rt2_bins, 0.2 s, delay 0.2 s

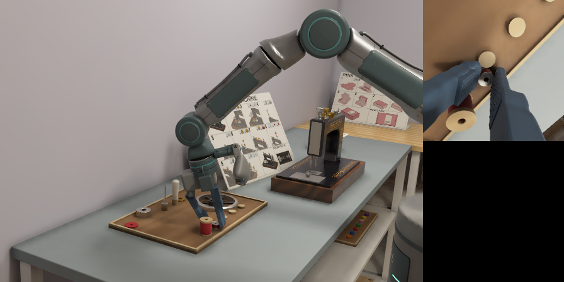R 594 -59 27, -30 -2 -95, -95 -8 31, 18. Base. Camera 498 1157 521, 10 -97 -23, -99 -11 5

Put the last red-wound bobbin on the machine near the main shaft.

0 127 126 154 128 128 128 208 128 128 128
